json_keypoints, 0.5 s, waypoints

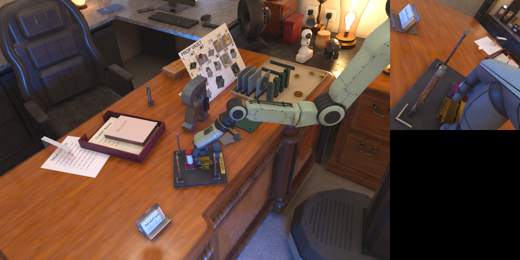R 657 302 46, -1 7 -100, 90 44 2, 28, tips 20 23 149, 20 88 150, 8 54 76, -13 52 67. Base. Camera 272 1117 983, 35 -68 -65, -92 -40 -8
{"arm": {"points": [657.5, 293.3, 165.7, 635.1, 290.9, 45.4, 678.5, 312.1, 46.6], "thumb": [19.6, 23.2, 148.6], "index": [19.8, 87.6, 149.5], "middle": [8.1, 53.6, 75.8], "ring": [-13.5, 51.8, 66.8]}, "base": [0.0, 0.0, 0.000]}

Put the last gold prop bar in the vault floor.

{"arm": {"points": [657.6, 293.2, 165.3, 633.6, 290.0, 44.9, 680.1, 312.7, 46.2], "thumb": [19.3, 21.1, 148.7], "index": [19.6, 89.6, 149.6], "middle": [8.2, 53.7, 75.7], "ring": [-13.4, 51.9, 66.8]}}
